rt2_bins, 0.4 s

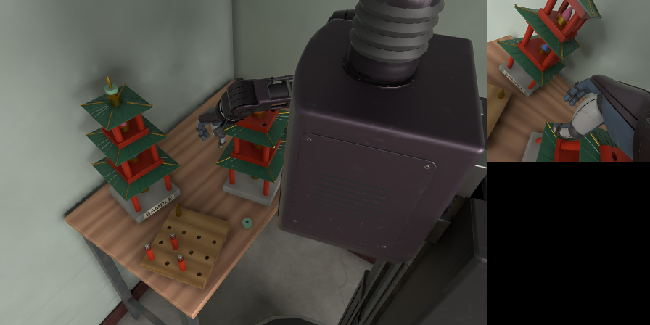R 376 -304 1036, -1 -2 -100, 94 -34 0, 39, tips 13 13 104, 20 65 105, 5 65 105, -9 34 55, -18 33 50. Base. Camera 69 319 1703, 23 -64 -74, -94 -33 0

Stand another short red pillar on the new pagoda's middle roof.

0 136 195 89 129 128 161 131 128 128 128 128 128 128 128 128 128 128 128 128 128 128 128 128 128 128
